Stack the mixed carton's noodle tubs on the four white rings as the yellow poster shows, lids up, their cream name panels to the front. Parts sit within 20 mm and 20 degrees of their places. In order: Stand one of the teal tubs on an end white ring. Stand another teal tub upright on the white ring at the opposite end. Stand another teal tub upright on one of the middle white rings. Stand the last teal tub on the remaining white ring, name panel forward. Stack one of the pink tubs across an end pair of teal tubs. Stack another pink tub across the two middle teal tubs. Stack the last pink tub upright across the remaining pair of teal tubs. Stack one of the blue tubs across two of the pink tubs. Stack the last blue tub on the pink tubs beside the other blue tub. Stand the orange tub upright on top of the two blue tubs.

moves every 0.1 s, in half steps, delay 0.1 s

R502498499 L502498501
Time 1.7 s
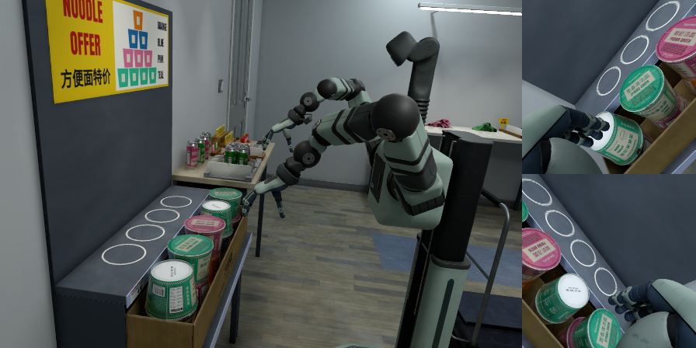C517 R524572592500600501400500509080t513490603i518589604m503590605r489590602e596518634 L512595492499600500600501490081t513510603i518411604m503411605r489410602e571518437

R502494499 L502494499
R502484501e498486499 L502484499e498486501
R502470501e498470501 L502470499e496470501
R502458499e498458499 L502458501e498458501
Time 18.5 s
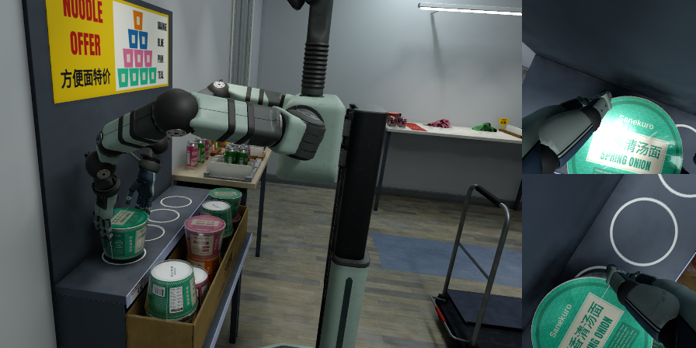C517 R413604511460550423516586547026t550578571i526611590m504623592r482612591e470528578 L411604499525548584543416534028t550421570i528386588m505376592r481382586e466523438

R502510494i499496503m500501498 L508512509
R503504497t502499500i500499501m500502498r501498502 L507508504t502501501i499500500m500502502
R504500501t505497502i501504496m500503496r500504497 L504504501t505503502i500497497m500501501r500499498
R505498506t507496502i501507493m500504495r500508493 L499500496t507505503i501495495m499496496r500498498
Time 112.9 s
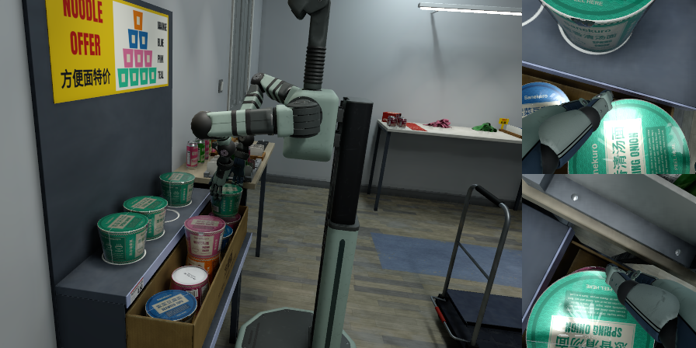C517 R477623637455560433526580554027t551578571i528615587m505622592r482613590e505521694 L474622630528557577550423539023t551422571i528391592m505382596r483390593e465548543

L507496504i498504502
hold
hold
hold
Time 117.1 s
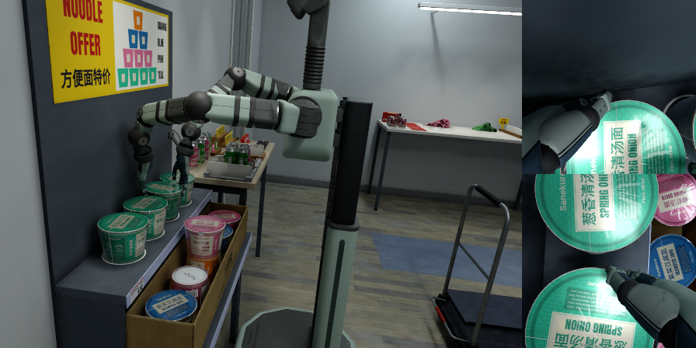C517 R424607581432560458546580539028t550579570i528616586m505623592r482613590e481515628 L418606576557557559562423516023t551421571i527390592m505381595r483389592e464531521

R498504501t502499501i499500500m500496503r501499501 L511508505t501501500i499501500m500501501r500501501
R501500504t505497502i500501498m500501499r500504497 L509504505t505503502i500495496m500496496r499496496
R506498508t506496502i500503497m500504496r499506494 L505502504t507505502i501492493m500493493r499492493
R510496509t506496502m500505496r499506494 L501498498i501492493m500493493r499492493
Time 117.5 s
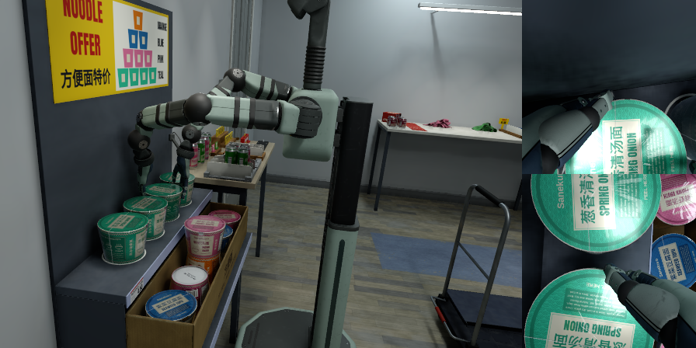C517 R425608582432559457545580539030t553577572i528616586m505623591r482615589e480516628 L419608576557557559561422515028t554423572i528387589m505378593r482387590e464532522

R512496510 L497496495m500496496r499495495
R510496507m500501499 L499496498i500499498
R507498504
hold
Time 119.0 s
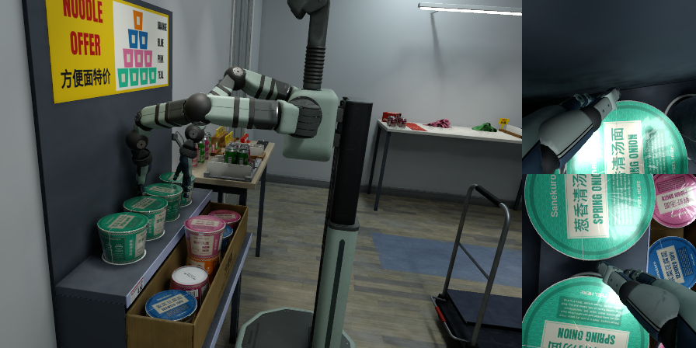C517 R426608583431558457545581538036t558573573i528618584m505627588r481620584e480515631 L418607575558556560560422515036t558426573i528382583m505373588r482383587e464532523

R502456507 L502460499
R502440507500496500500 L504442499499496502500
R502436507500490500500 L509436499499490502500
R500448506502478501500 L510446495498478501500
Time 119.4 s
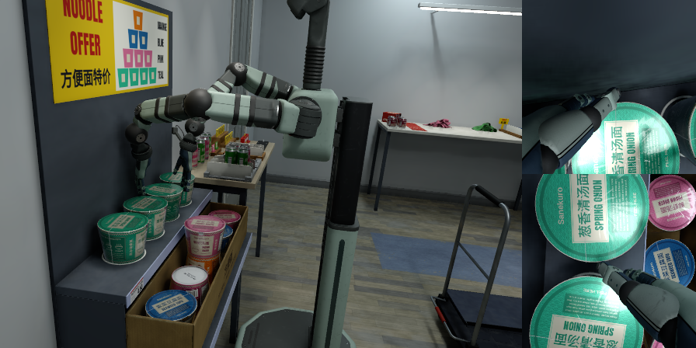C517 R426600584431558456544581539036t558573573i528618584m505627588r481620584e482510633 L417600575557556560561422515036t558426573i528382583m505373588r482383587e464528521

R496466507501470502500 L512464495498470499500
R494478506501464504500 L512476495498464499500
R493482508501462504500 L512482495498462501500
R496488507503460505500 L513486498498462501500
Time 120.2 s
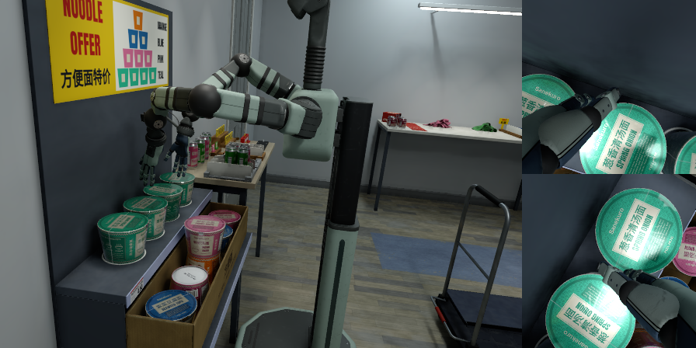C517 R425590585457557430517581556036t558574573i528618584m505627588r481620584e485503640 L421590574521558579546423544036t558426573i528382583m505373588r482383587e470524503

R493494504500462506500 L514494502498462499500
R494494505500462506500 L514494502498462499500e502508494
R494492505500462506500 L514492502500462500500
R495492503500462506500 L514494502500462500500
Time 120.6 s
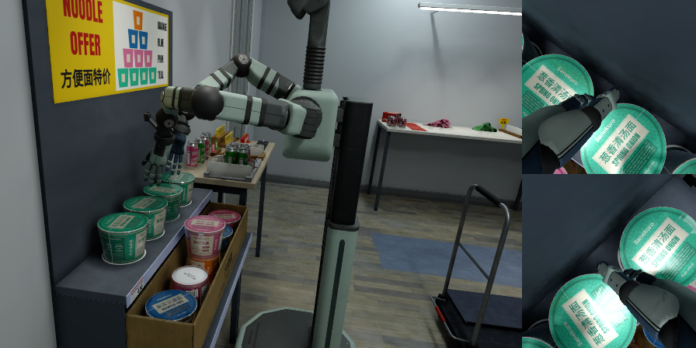C517 R423589586477556421497581559036t558574573i528618584m505627588r481620584e485503642 L422588573498558581532423556036t558426573i528382583m505373588r482383587e472525499

R496494501500462506500 L514494502498462499500
R496496501500460506500 L513496504500462500500
R493498502500462506500 L513498504499460502500
R494500500498462506500 L515500507499460502500
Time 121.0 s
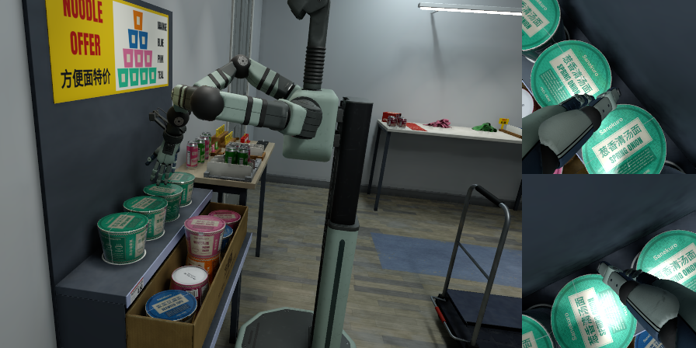C517 R423588586498556417477580555036t558574573i528618584m505627588r481620584e484504641 L424587574476558578515423562036t558426573i528382583m505373588r482383587e472525499

R496504501498462506500 L514504509500462500500e490486526
R496504499498462506500 L512506508500462500500e490476533
R494504498498462506500 L512506508499462502500e490470541
R496506499499462504500 L514506509499462502500e491468543
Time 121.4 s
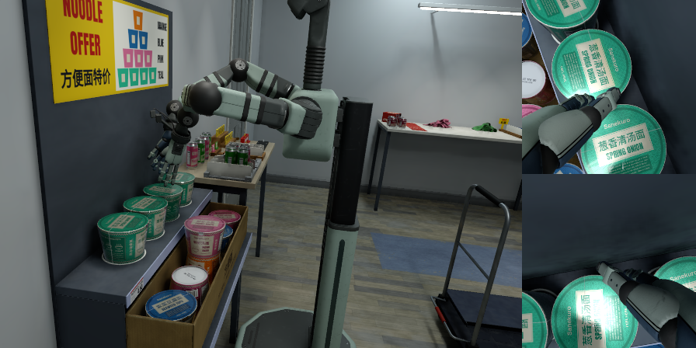C517 R421589585517556419461579547036t558574573i528618584m505627588r481620584e482508639 L425588574456557569499423563036t558426573i528382583m505373588r482383587e470522504

R496504499499464504500 L512504508502462501500e491476543
R498502499499472504500 L508502507502470501500e493484538
R501500498499482504500 L507502504500480500500e495488530
R502500499499490502500
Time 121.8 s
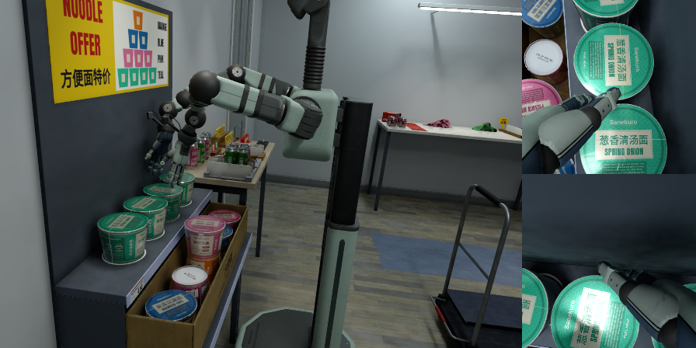C517 R420590585537556426448579533036t558574573i528618584m505627588r481620584e480514636 L427589575439556555482422560036t558426573i528382583m505373588r482383587e469516513

L504498501
L504498501500500500500
R502498501
hold
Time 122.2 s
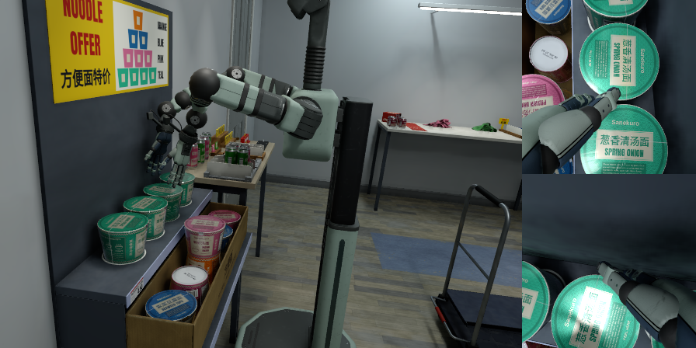C517 R420590585541556428445578530036t558574573i528618584m505627588r481620584e480515636 L427590576435556551479422559036t558426573i528382583m505373588r482383587e469515514

hold
hold
L502500501
L500500500
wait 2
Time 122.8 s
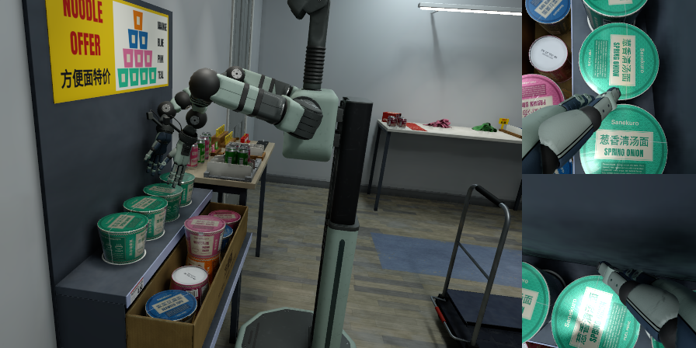C517 R420590585541556428445578530036t558574573i528618584m505627588r481620584e480515636 L427590576435556551479422559036t558426573i528382583m505373588r482383587e469515514

hold
R501516502 L506514500499498502500
R501534504 L506532500
R501552504 L504550501
R501562502 L502560501
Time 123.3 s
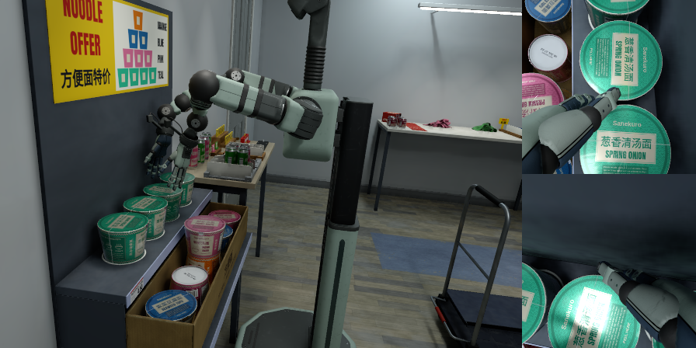C517 R420594585541556428445578530036t558574573i528618584m505627588r481620584e479517636 L427593575435556551479422559036t558426573i528382583m505373588r482383587e468517515

R504560499 L502560501
R507550498m500499502r500498502 L501550504i499503504m500503503r500496496
R510530495i499496503m500495505r501495505 L498530508i499506506m500506506r500499499
R511512493i499493506m500492507r501492508 L495512511i499509508m500509508r500503502
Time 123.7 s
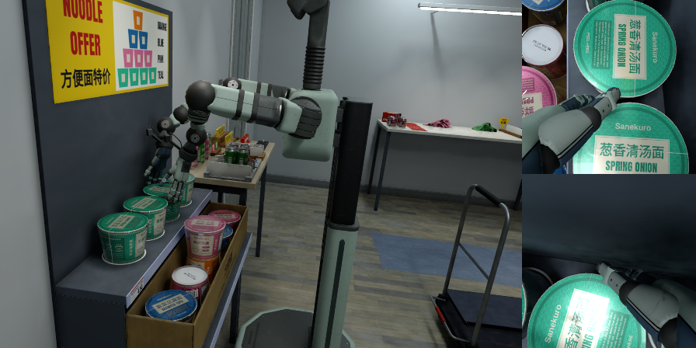C517 R420607585541556428445578530036t558574573i528618584m505627588r481619584e478526634 L427606576435556551479422559036t558426573i528382584m505374588r482382586e466524517

R510500495i499491508m500490508r501489509 L494502513i498512509m500512509r501507506
R509498497i499489509m500487509r502485510 L495498509i498515509m500516510r501506505
R507496496i500498502m500499501r500501499 L498496508i500499500m500500501r501505503
Rt499500500i500499501m500499501r500502498 Li500500501m500501502r499493493
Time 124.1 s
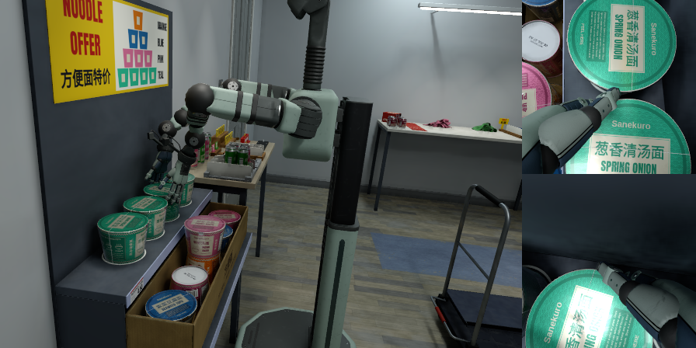C517 R421609585540557428445578531029t558574573i527611590m504620595r482610592e478526634 L426608577435557550478423560027t558426573i527391592m505383596r482389593e465525519

R511498491498498499500i500498501m500498501r500502499 Lt499499500i499501501m500502502r499493493
R508496494t499501500i499496503m500495504r501498502 L498494506t497498499i499506504m500507504
R507488496t497502499 L499486504t496497499m500508505r500498498
R507480496m501494505r501495503 L498478506t497498499
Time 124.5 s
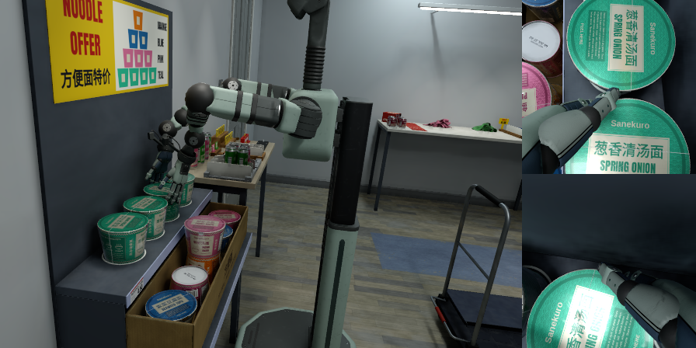C517 R421608584540557428445577531030t557574573i527612589m504621594r482612591e478526634 L426608577435557550478423560028t557426572i527390591m505381596r482386590e465525519

R508476494t499501499r501496503 L500474506t496498499
R508476494t498502499 L500474506t497498499
R508484494t497502499i500496503 L500480506t497498499
R508492494t497502499
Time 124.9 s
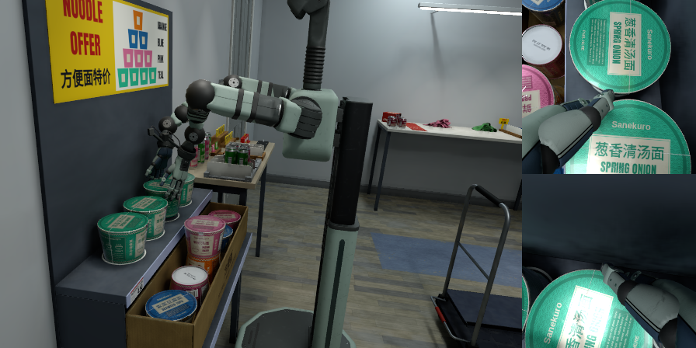C517 R421604584539558428444577531027t555576572i527611590m505620595r482611592e478523634 L426604577435557550478423560024t552423571i527391592m505382596r482387591e466523519

hold
Rt498501499
Lt499500500
Rm500495504
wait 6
Rm501495504 Lr500499498
hold
Ri499497502
hold
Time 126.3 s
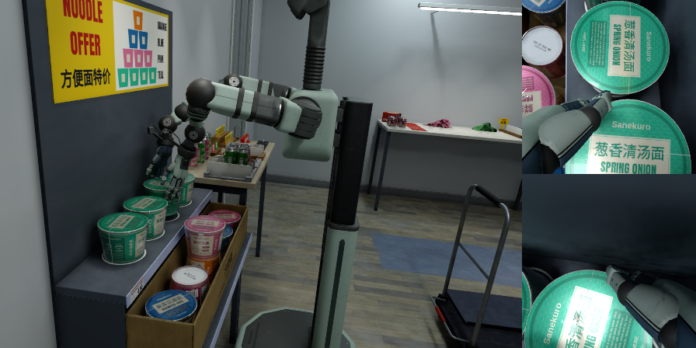C517 R421604584539558428444577531024t550579570i527611590m505619595r482610593e478522634 L426603577435557550478423560022t550422571i527391592m505382596r482387591e466522519

hold
hold
hold
R510490495498506499500 L498486506503508503500
R512480495498514499500 L498476506503516503500
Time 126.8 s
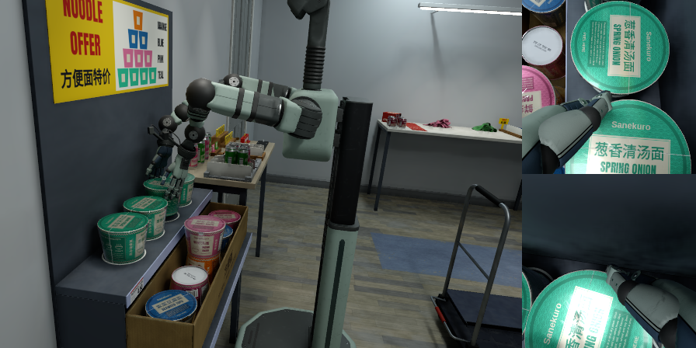C517 R421604584539558428445577532024t550579570i527611590m505619595r482610593e478522634 L426603577435557550478423560022t550422571i527391592m505382596r482388592e466522519

R514466496496522499500 L497464503504526501500
R514460496496530499500 L498458501504534501500e513490458
R514466496497536497500 L496464501504538501500
R514478494497538497500i500495504m500495503r501496502 L494476500504540501500
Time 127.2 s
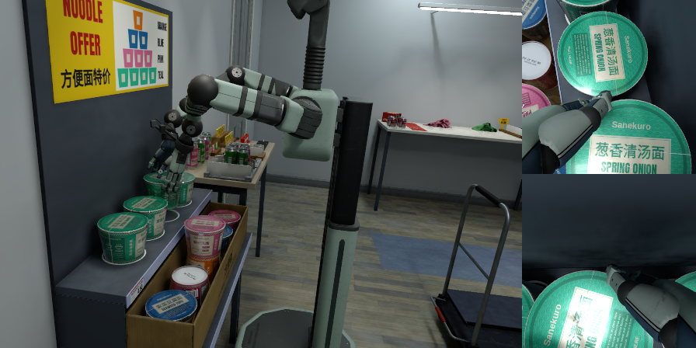C517 R422597585524558422451577542024t550579570i527611590m505619595r482610593e480514637 L425596577446557562490423563022t550422571i527391592m505383596r482388592e468519513

R514488494498538499500 L493486502504540501500
R512492493498536499500 L494492505504540501500
R513494491496536499500i499496503 L494492505504540501500
R513494491496538501500 L494492505506540502500
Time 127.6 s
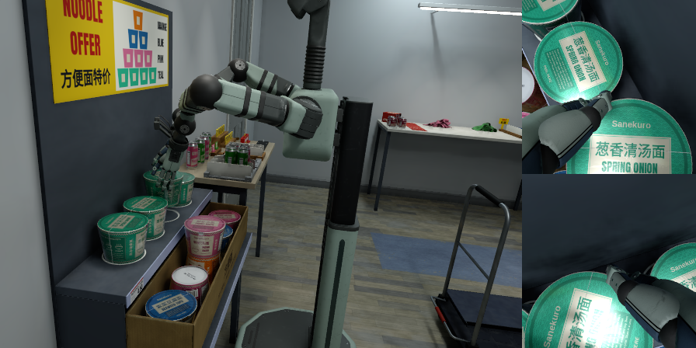C517 R423595585501558419465577554023t550579570i527609592m505618596r482609593e482508640 L424595576466558574508423563022t550422571i527391592m505383596r482388592e471519505

R514494490496538501500r501497503 L494492505506540502500
R514494490496538499500 L496492505504542501500
R512494489496536499500i499497502 L496492507504542501500
R510494488496536501500m501496503e504494480 L496494507504540499500
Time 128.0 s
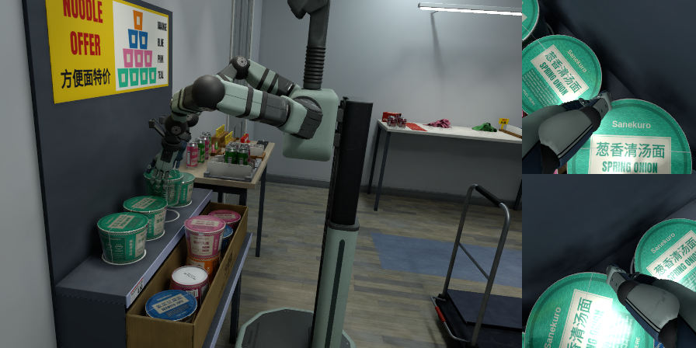C517 R424595584478558421482577561023t550579570i527609592m504618596r482610593e484505640 L423594575488558581526423558022t550422571i527391592m505383596r482387592e472519502

R508494488498538501500e503496476 L495494509504540499500
R509494486498538501500e501500477 L497494510504540499500
R509494486496538501500e499502477 L497492510504540499500
R508494488496538501500 L498494512504542499500
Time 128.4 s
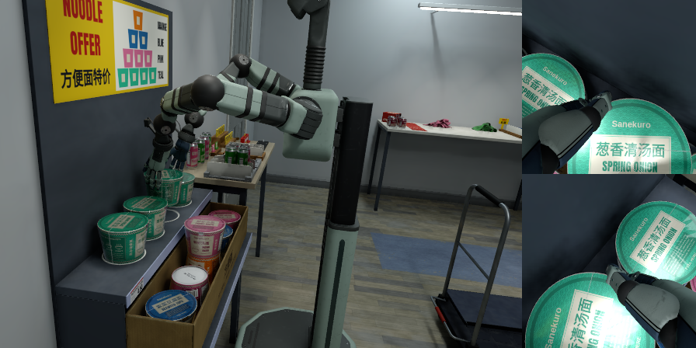C517 R425594583457558431500576564023t550579570i527610591m505619595r482610593e485503636 L422593574511557581540423549023t550422571i527391592m505382596r482387591e472519502

R506496487495538503500 L498496512504542499500
R504500487497538503500 L498502512504540499500
R505514485498538501500 L498514512504540499500
R502528486497536503500 L500528513503540497500
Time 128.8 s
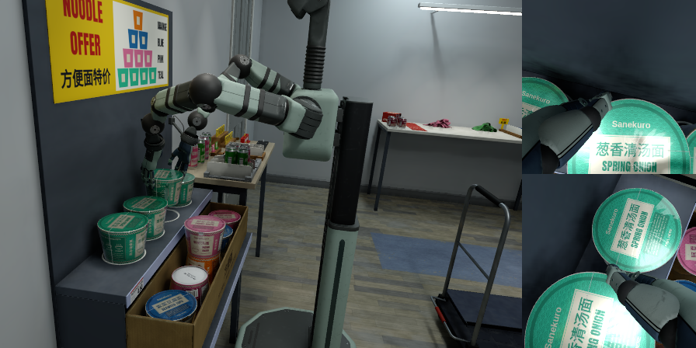C517 R426595583439558446518576562023t550579570i527610591m505619595r482610593e485504630 L420594575533557575553423536023t550422571i527391592m505382596r482387591e470518507

R500536487497530503500m500496504 L503540511503534497500
R499540491497524503500 L505544512502526499500
R498540493497514503500m500495504e487546488 L509544511503516497500
R499536496e485546502 L512538510
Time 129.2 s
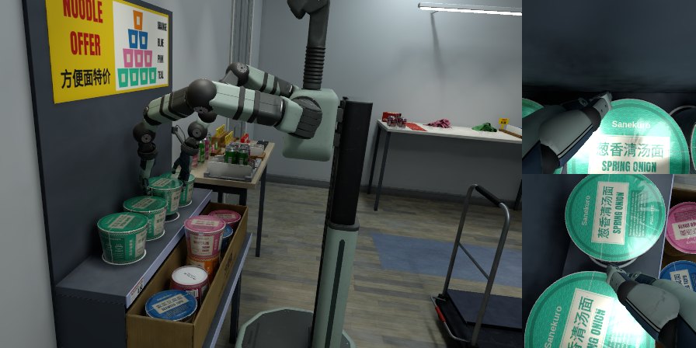C517 R426604581430558459530576557023t550579570i527610591m505619596r482610593e483511623 L419602575548558566559423524023t550422571i527391592m505382596r482387591e467522515

R497524497 L512530508
R496514499 L512518508r499497497
R500506500t502499501i500499501m500499501r501500500 L510508507t502501500i500501501m500503502r499496496
R502500501t505497502i501505496m500504496r500505495 L507502504t505503501i500496496m500496497r499495495
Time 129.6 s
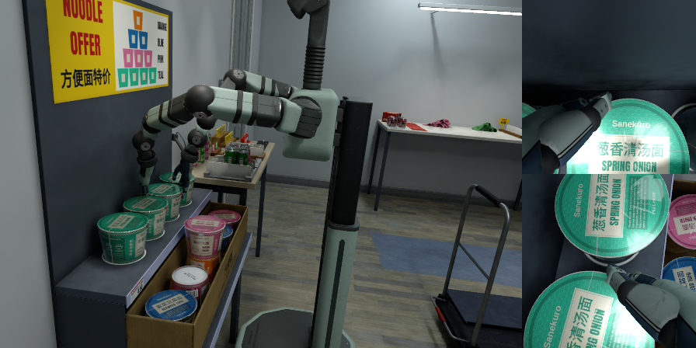C517 R426609582429558460530576557023t550579570i527610591m505619596r482610593e481517623 L419608575549557566559423523023t550422571i527390591m505382596r482386591e466526516

R505498506497500503500t506496502i501508493m500508493r499509492 L504500501t507504502i501492493m499492493r499494494
R510498509t505496502i501508493m500508493r499509492 L501500498t506504502i501492493m499492493r499494494
R511496512i501504496r499505495 L497498497r499495494
R510496507 L499496498m500498498
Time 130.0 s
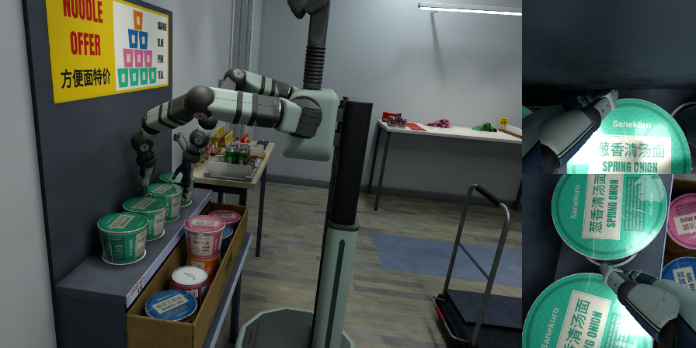C517 R427609583429557459529577556035t556575573i528618584m505627589r481619585e481517624 L419608575550556566559422522035t557426572i528382584m505374589r481381585e465527517

R507498504m500500499 L501496498r500499499
Lr500500499
Lr500500499
hold
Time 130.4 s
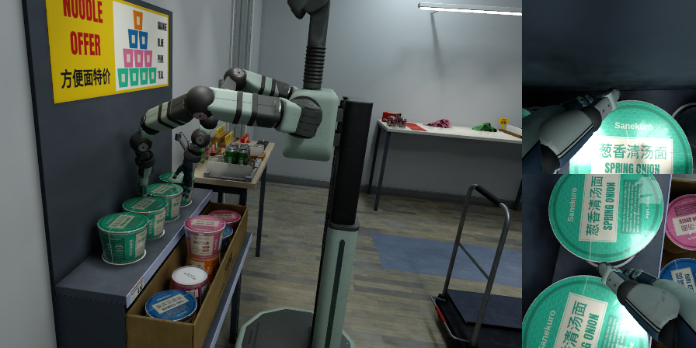C517 R428609583429557459529578556035t557574573i528618584m505625591r481619584e481516625 L418608574550556566558422522037t557426573i528381583m505373588r481381584e465527517

hold
R503480503 L503480503r500500501
R505458504498500499500 L503458503499500502500r500500501
R510434507 L508432509
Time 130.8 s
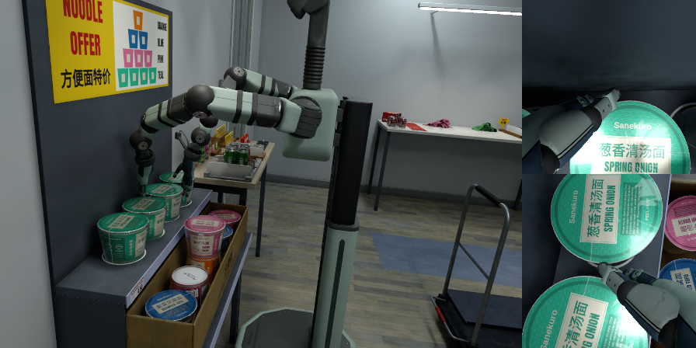C517 R428606583429557459529578556035t557574573i528618584m505624591r481619584e481515626 L418605574550556566558422522037t557426573i528381583m505373588r481380584e465526517

R516422515 L518420516
R531426535501502498500 L536424532499502502500
R549442553499502496500 L554440550501502502500
R559464566500502494500 L565464566e507488492
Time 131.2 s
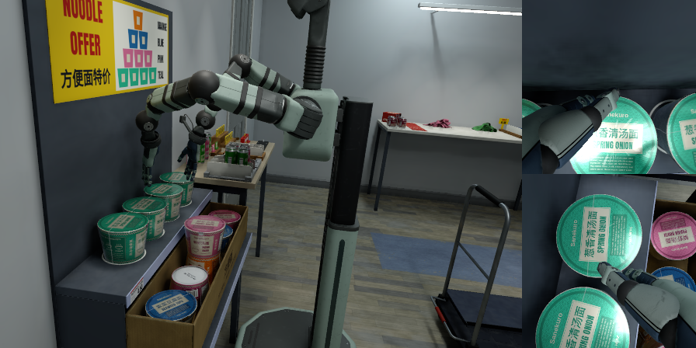C517 R431593587429557459530578555035t557574573i528618584m505624591r481619584e485503632 L422592578550557566559423522037t557426573i528381583m505373588r481380585e468516515

R565486574500502494500 L574484573501500502500
R569500576500502492500 L575498575503502505500
R570504578500502492500 L577502576
R572506579500502492500 L579506577503500503500
